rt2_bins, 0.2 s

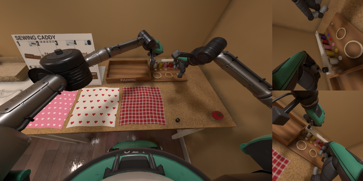R 496 -243 931, 0 0 -100, 100 -1 0, 24, tips 16 19 106, 17 74 108, 6 43 74, -10 40 66, -21 39 60. L 674 -140 917, 55 15 -82, -26 97 0, 0, tips 21 -44 80, 17 -48 124, 6 -44 74, -10 -40 66, -22 -39 60. Base. Camera 126 -3 1294, 57 -2 -82, -4 -100 0

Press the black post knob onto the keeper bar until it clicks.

0 128 128 128 128 128 128 191 128 128 128 128 128 128 128 128 128 128 128 128 128 128 128 127 130 127 128 128 128 255 128 128 128 128 128 128 128 128 128 128 128 128 128 128 128 128 128 128
